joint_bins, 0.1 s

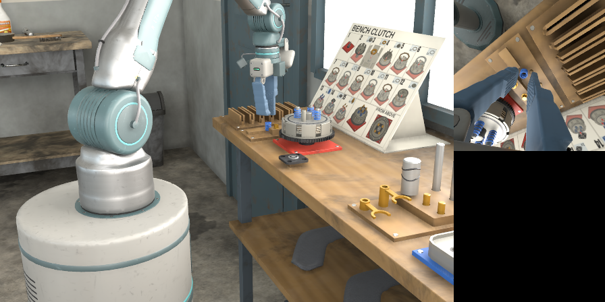R joints -22 27 100 -1 52 84, 537 205 53, 1 -1 -100, 87 49 1, 21. Torso joints 84. Base. Camera -291 -1059 437, 46 83 -31, 87 -49 -3

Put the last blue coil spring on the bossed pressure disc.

127 130 129 128 125 129 75 128 128 128 128
